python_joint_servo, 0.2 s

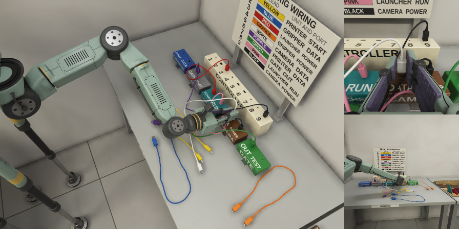R joints -21 99 115 100 -14 -78 66, 922 -187 87, 97 10 -22, 10 -99 0, 17. Torso joints 592. Base. Camera 523 -655 896, 19 54 -82, 94 -33 0
arm.servo_j([-0.359, 1.735, 2.003, 1.747, -0.241, -1.354, 1.149])
arm.gripper.move(0.017)
torso.move(0.592)
base.move(0.000, 0.000, 0.000)

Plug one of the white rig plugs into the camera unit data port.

arm.servo_j([-0.358, 1.735, 2.009, 1.748, -0.236, -1.354, 1.138])
arm.gripper.move(0.000)
